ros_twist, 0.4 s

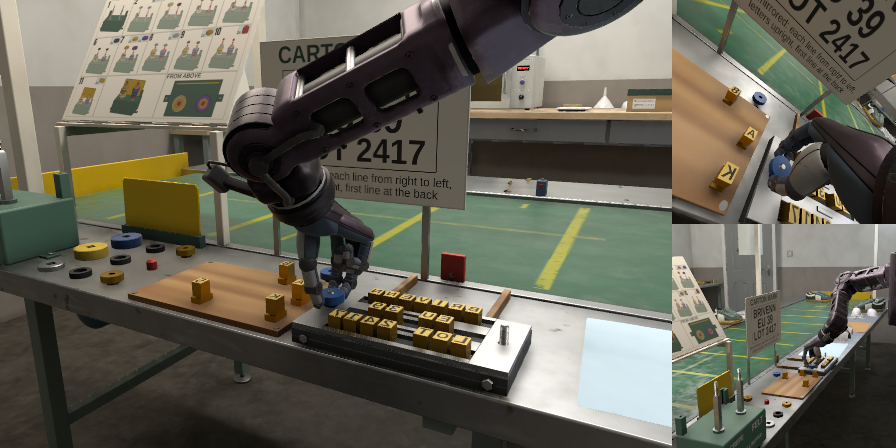R 416 -96 30, 1 2 -100, 99 -17 1, 21, tips 11 21 104, 20 54 105, 6 56 105, -8 34 49, -18 34 44. Base. Camera -54 -371 242, 84 48 -24, 49 -87 -1

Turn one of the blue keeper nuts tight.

twist: {linear: {x: 0.002, y: -0.005, z: 0.001}, angular: {x: -0.01, y: 0.00, z: -1.35}}
gripper: {position: 0.007}
thumb: {thumb_x: 0.000, thumb_y: 0.000, thumb_z: 0.000}
index: {index_x: 0.000, index_y: 0.000, index_z: 0.000}
middle: {middle_x: 0.000, middle_y: 0.000, middle_z: 0.000}
ring: {ring_x: 0.000, ring_y: 0.002, ring_z: -0.002}
little: {little_x: 0.000, little_y: 0.000, little_z: 0.000}
cmd_vel: {linear: {x: 0.000, y: 0.000}, angular: {z: 0.000}}
